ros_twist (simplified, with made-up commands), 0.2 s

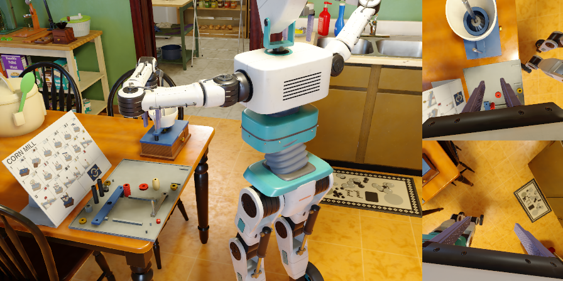R 364 -355 1215, 0 0 -100, 0 -100 0, 128. L 389 384 982, 4 2 -100, -72 -70 -4, 44. Base. Camera -1022 916 1732, 76 -43 -49, -51 -86 -3

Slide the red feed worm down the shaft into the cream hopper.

right_twist: {linear: {x: 0.000, y: 0.000, z: 0.000}, angular: {x: 0.00, y: 0.00, z: 0.00}}
right_gripper: {position: 0.128}
left_twist: {linear: {x: -0.116, y: 0.172, z: -0.118}, angular: {x: 0.00, y: 0.05, z: 0.02}}
left_gripper: {position: 0.044}
cmd_vel: {linear: {x: 0.000, y: 0.000}, angular: {z: 0.00}}
